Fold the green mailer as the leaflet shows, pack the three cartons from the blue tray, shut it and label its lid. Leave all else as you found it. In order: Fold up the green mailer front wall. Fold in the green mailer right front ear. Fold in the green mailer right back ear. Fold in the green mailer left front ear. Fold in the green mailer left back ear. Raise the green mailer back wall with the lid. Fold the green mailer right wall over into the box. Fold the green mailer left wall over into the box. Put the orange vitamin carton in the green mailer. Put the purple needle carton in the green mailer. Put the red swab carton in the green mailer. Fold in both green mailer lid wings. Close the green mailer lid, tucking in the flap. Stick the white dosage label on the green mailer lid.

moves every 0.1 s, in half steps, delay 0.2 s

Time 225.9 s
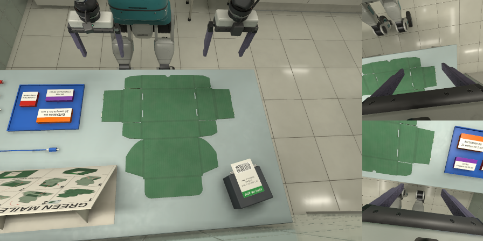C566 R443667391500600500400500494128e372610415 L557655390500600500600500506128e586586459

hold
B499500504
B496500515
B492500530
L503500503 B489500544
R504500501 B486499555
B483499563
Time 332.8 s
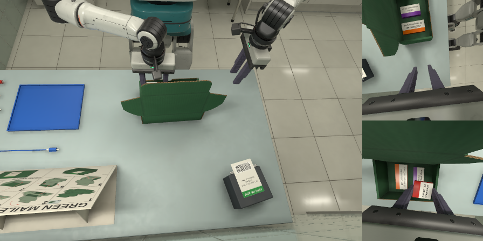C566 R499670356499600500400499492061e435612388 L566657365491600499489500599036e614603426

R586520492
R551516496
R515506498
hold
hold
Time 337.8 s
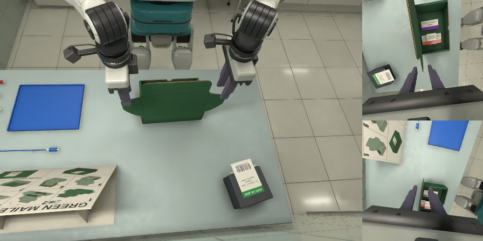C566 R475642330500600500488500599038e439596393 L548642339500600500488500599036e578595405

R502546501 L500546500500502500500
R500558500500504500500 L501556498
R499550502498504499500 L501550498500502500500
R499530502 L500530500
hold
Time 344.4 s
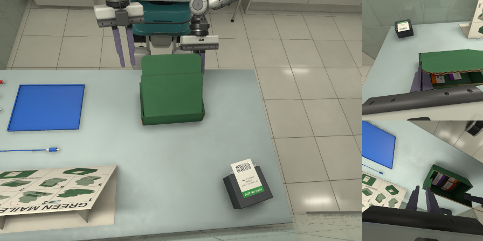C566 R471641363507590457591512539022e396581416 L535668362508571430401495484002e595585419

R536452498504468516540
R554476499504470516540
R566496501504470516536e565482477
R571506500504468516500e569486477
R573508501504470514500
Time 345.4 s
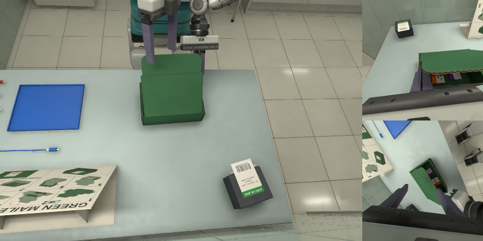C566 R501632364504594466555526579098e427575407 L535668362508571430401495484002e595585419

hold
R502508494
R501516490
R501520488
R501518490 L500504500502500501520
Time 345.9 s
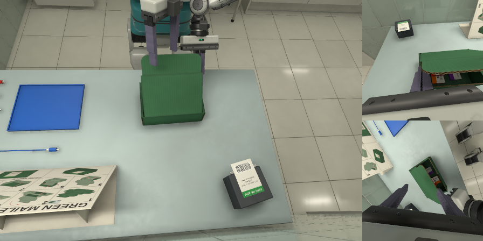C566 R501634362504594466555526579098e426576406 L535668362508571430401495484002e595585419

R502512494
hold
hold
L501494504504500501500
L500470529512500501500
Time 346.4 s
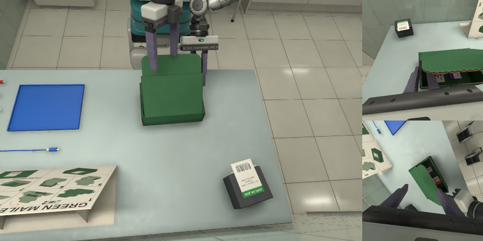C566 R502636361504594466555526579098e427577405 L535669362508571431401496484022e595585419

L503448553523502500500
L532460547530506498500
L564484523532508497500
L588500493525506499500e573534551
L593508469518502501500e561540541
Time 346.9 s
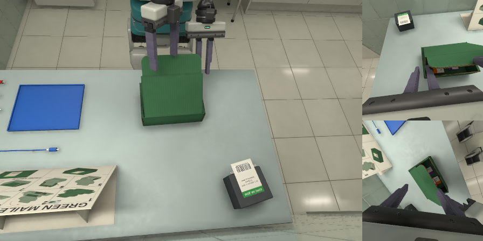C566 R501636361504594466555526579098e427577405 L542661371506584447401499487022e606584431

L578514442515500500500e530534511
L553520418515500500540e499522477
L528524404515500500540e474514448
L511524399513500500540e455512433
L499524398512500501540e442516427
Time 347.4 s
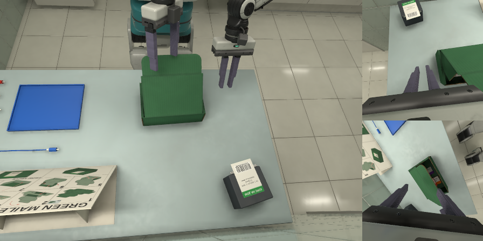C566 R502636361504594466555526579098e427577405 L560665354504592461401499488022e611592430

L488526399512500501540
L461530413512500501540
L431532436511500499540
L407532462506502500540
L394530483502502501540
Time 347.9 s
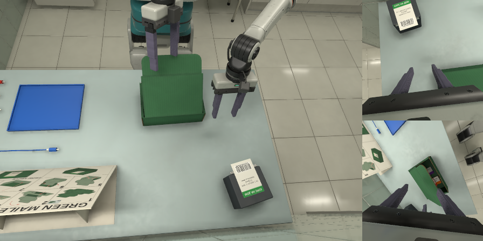C566 R502636361504594466555526579098e427577405 L553673329503597474401500487069e591598409

L390528497500500500500
L397528503
L420522516
L448512526
L475504520
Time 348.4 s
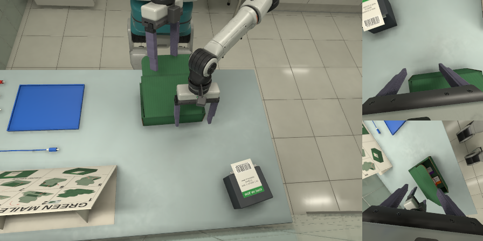C566 R502636361504594466556526579098e427577405 L526680329503597476401500488109e573602401

hold
L497502503
hold
R501502498496500501500
R501504498484500499500
R499508498471500498500
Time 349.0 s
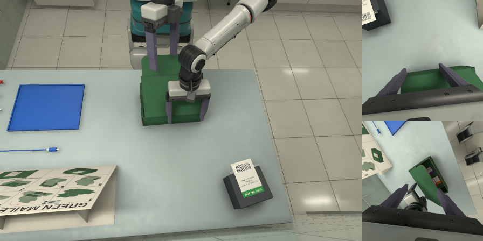C566 R501636361504594466555526579098e427577405 L523681331503597475401500488110e572601401

R499514496466500496500e482478524
R500520494468502497500
R499530496476502497500
R499540498
R498544501
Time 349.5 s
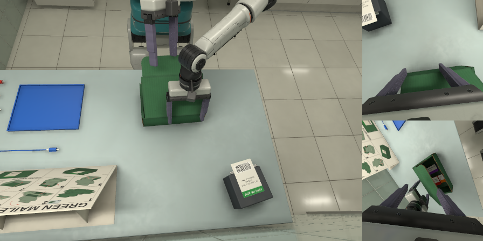C566 R501637364508584446555542572098e422572410 L523680330503596474401500487109e572601401

R498546508498504501500
R497548510503502503500
R500544508508500502500
R499530504506502502500
hold
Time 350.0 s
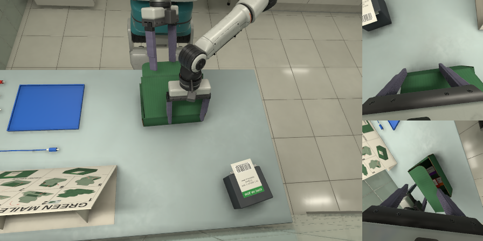C566 R501649366507584446556542572098e423575408 L523680331503597475401500487109e572601401

hold
hold
R500520492504500501500
R502540486506500502500
R503546484506500502500
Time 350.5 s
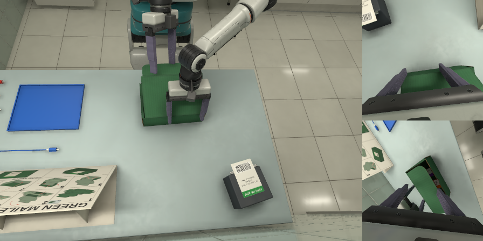C566 R501652367507585448556540573098e424576406 L523680331503597475401500487109e572601401

R502540486504500501500e510514486
R503536484502500501500e512512489
R503536482502500501500e510516486
R502532478504502501500
R502530478504502501500
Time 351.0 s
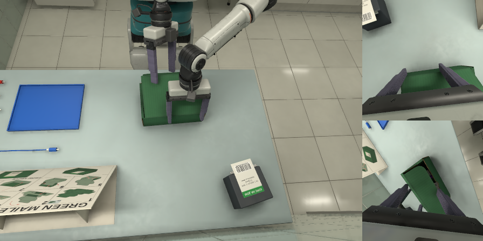C566 R501662363506588453555536575098e426581402 L523680331503597475401500487109e572601401

R503528484
R501528490500500500500
R500528494504500499500
R498530499508500500500 L499504504
R496526505515494505500 L504492499504500501500
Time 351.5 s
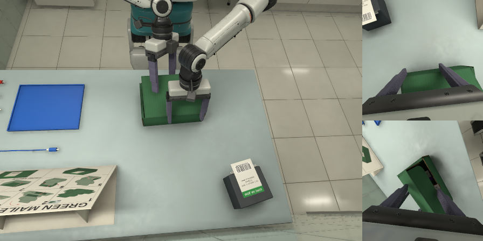C566 R502670360505589455555535576099e428585399 L523680331503597475401500487109e572601401

R495522511525484507500 L512478493506500502500
R492520514529480508500 L517466486506500500500
R490522514529480508500 L517466486
R490524512525480507500 L519468493504500501500
R493524510519484506500 L520468497506500502500
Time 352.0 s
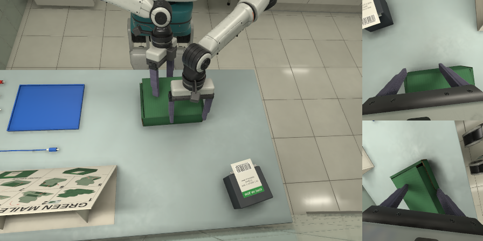C566 R500675362503596473542524588098e427591395 L525675329503598478401500487109e572600401

R496524507514490502500 L521468500
R497522503508496500500 L519470499504500499500
R499514502 L513480500
hold
R499510502504500499500
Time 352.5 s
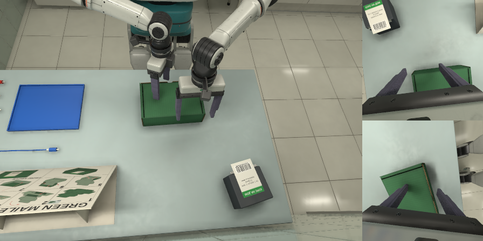C566 R499680364502599485532514594098e428596393 L531666329502598482401500487109e573599402

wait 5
L501502498
hold
hold
hold
R498466499505496497500 L515502490497512491500e497492503
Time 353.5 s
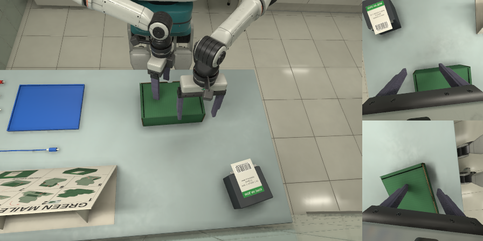C566 R499680364501599484532514594098e428596393 L531666329502598482401500487109e573599402

R495424494506490495460 L530504482491524481500
R485412473502480492460 L535504481490530478500
R472434452501470490460 L537504482490530476460
R461460434503466488500e456516502 L537504480490528476460
R456480424503464488460e463526497 L535504481490528476460
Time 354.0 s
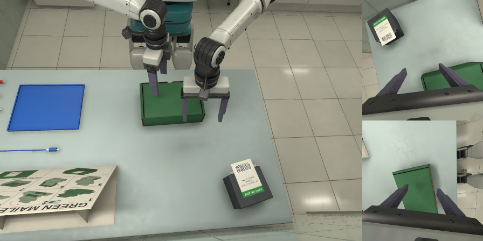C566 R496664358509599487519511598079e421594396 L538667325513596474402516508109e573597403

R456488422501464488460 L535504481490528478500
R457490427500466487461 L535504481490528478500
R471494456500480494500 L535504479490528478460
R491498487 L533502481490528478466
R502500501498498501500 L533502481490528478500
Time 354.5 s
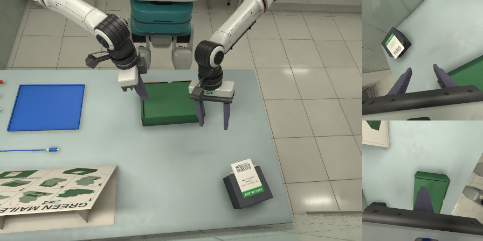C566 R484660340522597494491508599000e414601394 L548668319525588460413538531055e577595405

L535502481490528476500
L533502481492528477500
L531502480492526479500e529512507
L531504480490528478500e532514505
L530506477490528478500e534518506
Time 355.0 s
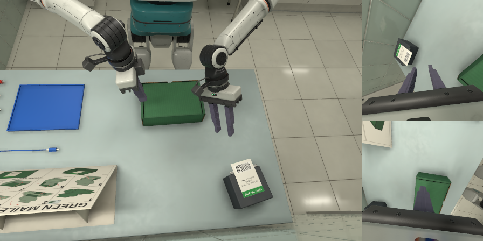C566 R485660340522597494490509599000e414601394 L557668313530578445435559548040e583595407

L526504476490528478500e534522506
L526508474490528478500e529520507
L522510473490528476500e530528505
L519512472490528478500e527532502
L516518467489526480500e516524501
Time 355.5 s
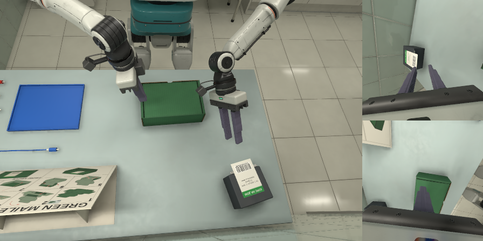C566 R485660340521597493490509599000e414601394 L565670307528565430464575555040e592601408

L515520465491522483500e511528497
L509512478495512490500e511524499
L504504493499504496500
hold
hold
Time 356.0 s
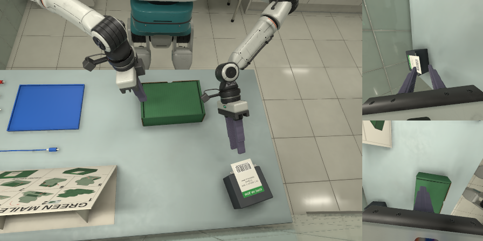C566 R485660340521597493490509599000e414601394 L568674300524558422483582555040e595607408

hold
hold
L499500502
hold
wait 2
L508504473500502500500
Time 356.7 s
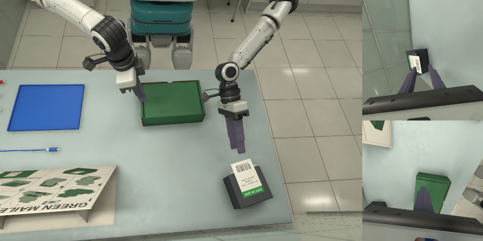C566 R485660340521597493490509599000e414601394 L568674300524558422483582555040e595607408

L515510448
L514510452
L510504467
L507500475
L507500477
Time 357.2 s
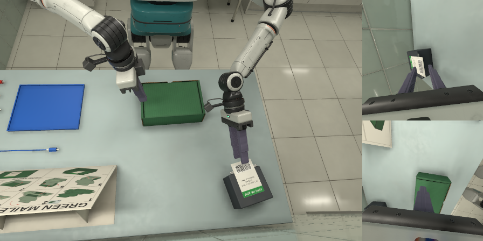C566 R485660340521597493490509599000e414601394 L571675291524558422484582555040e591611405

L504500487
hold
L500500500
L500500500499500502460
hold
L500500500500500500500
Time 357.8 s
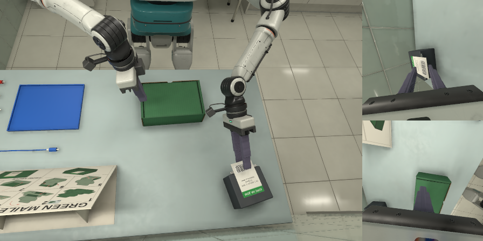C566 R485660340521597493490509599000e414601394 L572675288524558422484582555040e589612403

hold
hold
hold
L502508501
L501496504
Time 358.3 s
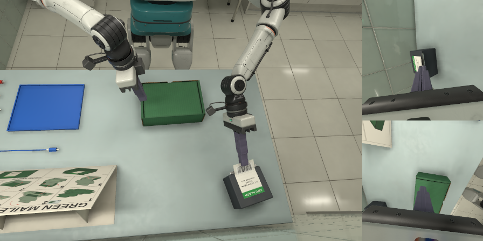C566 R485660340521597493490509599000e414601394 L571674288524557421484582554000e589612404

L495466515502502501500
L490428535498504499500e525448528
L476414553496504499500
L463428562496504499500
L447452566496506499500
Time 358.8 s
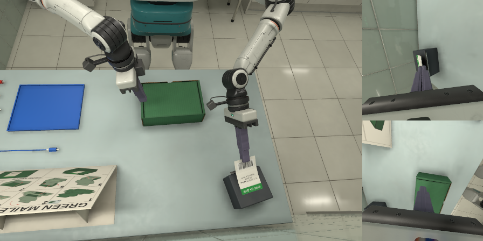C566 R485660340521597493490509599000e414601394 L570663293522556420485583554000e594603409

L433478570496506499500
L427496572496504499500
L422504573496504499500e484484497
L420506572496504499500e477484493
L422504573496504499500e471482492
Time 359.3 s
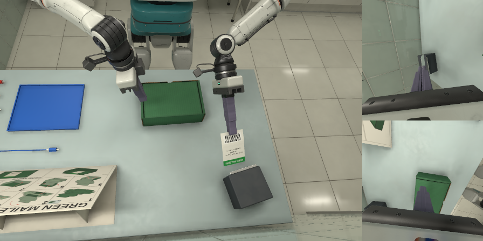C566 R485660340521597494490509599000e414601394 L553655312519552417488585551000e595596413

L422506573496504501500
L423504571496504501500
L423506571496504499500
L423504571496506499500
L425504572496506499500e434488483
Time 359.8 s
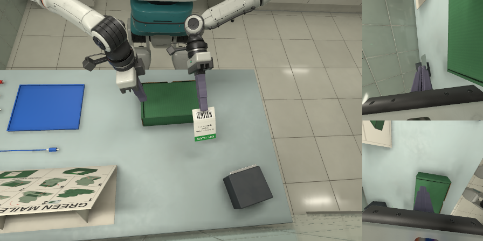C566 R485660340521597494490509599000e414601394 L531655332515548414491588547000e585593409

L425506572496504499500
L423504571496504499500
L423504571496504499500
L442504554496504499500
L474502526
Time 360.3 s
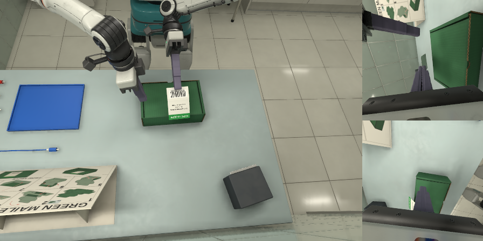C566 R485660340521597494490509599000e414601394 L510657353512544411494590543000e565591404

hold
hold
hold
hold
hold
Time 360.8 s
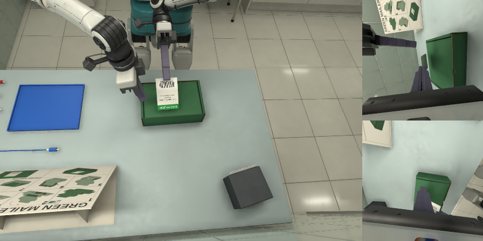C566 R485660340521597493490509599000e414601394 L504657358511543410495590542000e561591403

L501500498
L499500498
hold
L500500500
hold
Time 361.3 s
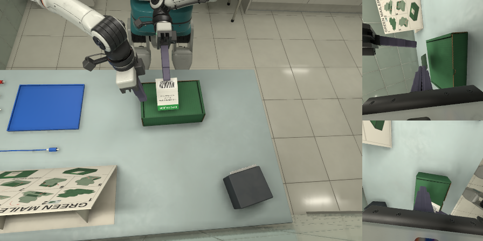C566 R485660340521597493490509599000e414601394 L504657358511543410495590542000e561591403

L500502500
L499516502
L501532504
L500538506
R502502501 L499534510
R512512501 L499532512
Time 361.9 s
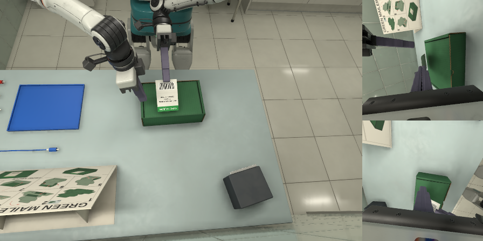C566 R485660340521597493490509599000e414601394 L504662358511543410495590542000e559595402

R522524502 L499532510
R527530502 L499532510
R525530501 L499532510
R525530501 L498526508
R524528503 L500522506
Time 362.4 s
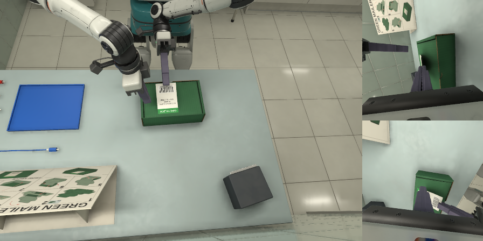C566 R489665340521598494490509599000e418603392 L504671361511543410495590542000e554600399

R514516502 L501512504
L499504502
hold
R500500500
R504502499
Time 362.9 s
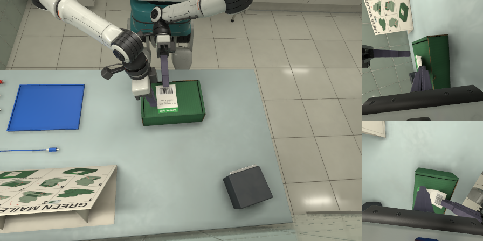C566 R493670341521597493490509599000e420605391 L504674362511542410495591542000e553602399

R524508503
R546516505
R557520506
R552520507
R530520505
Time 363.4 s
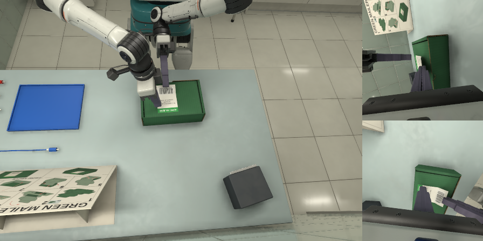C566 R500672341521598494490509599000e426606390 L504674362511543410495590542000e553602399

R508518500
R501516498
R500516500
R500514500
L500498500498500499512
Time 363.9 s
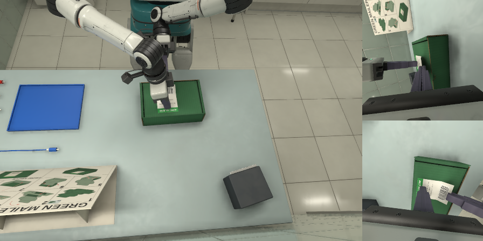C566 R506677342521597493490509599000e429608389 L504675362511543410495590543000e553602399

hold
hold
hold
L498498506
L497486524e485478508
